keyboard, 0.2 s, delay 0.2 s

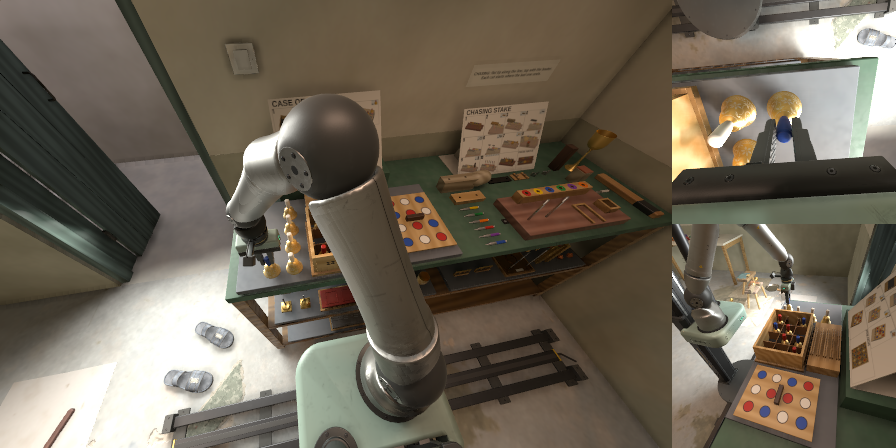R -213 608 352, 0 100 0, -98 0 -18, 18. Camera 703, 0 77 63, 100 0 0

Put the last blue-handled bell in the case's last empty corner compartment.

> r14 x18
